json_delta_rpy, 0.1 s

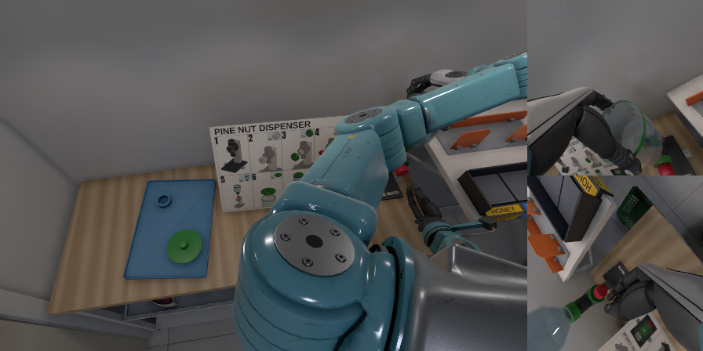R 463 29 189, 85 53 8, 23 -22 -95, 5, tips 15 37 125, 21 57 126, 4 56 125. L 590 71 348, 7 4 -100, -71 -70 -8, 96, tips 15 11 123, 21 -104 124, 4 -101 126. Base. Camera -25 243 836, 50 23 -84, 37 -93 -3

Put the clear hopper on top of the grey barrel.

{"left": {"position": {"x": 1.6, "y": 2.1, "z": -1.1}, "rotation": {"roll": -0.7, "pitch": 0.9, "yaw": 0.0}, "grip": 0.87}}
